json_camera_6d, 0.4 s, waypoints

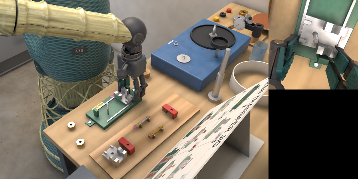R -9 0 967, -1 73 69, -75 -46 48, 60. Camera 697, 1 -73 -68
{"arm": {"position": [-0.009, 0.000, 0.967], "rotation": [-0.665, 0.508, -0.547, -0.747, -0.463, 0.477], "gripper": 0.060}}

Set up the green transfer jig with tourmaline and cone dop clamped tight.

{"arm": {"position": [-0.013, -0.024, 0.919], "rotation": [-0.664, 0.511, -0.545, -0.747, -0.462, 0.478], "gripper": 0.070}}
